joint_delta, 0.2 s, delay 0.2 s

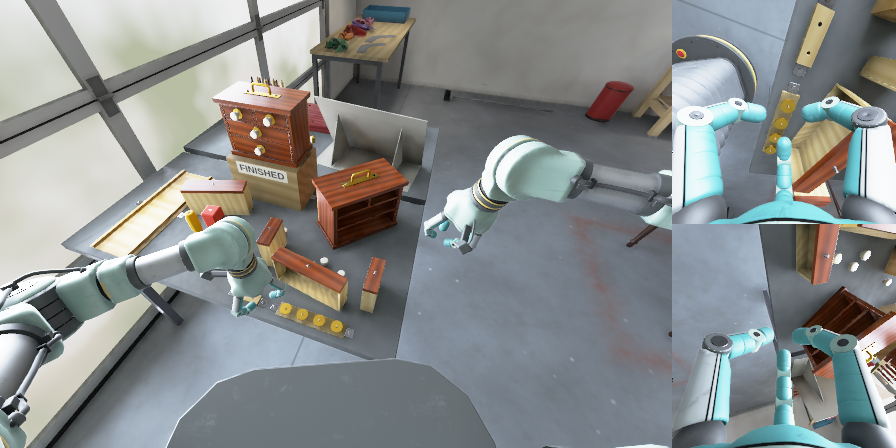R joints 87 61 -91 119 102 -86 53, 485 -271 1049, 28 14 -95, 81 50 31, 24, tips 0 -22 145, 17 10 144, -16 9 144. L joints 56 38 -75 112 94 -108 -50, 441 154 899, 8 -4 -100, 91 42 5, 43, tips 0 30 133, 26 -15 132, -25 -14 133. Torso joints 475. Base. Head -4 47. Camera 106 -6 1511, 68 -5 -73, -7 -100 0

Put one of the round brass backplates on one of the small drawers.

R500500500501500500501513t500495502i507504503m493504503 L451385491325449525559499t500500500i499501500m501500500 B500500500 E500500
